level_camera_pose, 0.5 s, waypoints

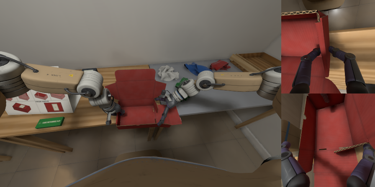R 85 509 276, -70 69 -18, 1 26 96, 126, tips 0 -101 126, 0 100 130. L -138 531 263, 9 98 16, -99 10 -5, 3, tips 0 7 144, 0 -13 146. Base. Head -7 51. Camera 1373, 0 78 63, 100 0 0
R521627319430569482501526596126t500500500i500500500 L465633316509598516401510495003t500500500i500500500 B500500500 E500500

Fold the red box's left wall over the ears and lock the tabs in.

R518631318432573492502513599126t500512510i500499500 L466632315505598516400506494000t500502500i500499500 B500499500
